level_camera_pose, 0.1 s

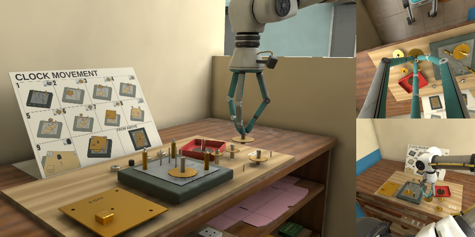R 167 192 837, 0 100 0, -100 0 -5, 7, tips 0 -9 199, 10 5 200, -7 5 200. Base. Camera 320, 0 20 98, 100 0 0
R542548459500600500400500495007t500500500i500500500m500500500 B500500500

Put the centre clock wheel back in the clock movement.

R536542457500600500400500495000t500506498i490494496m510496497
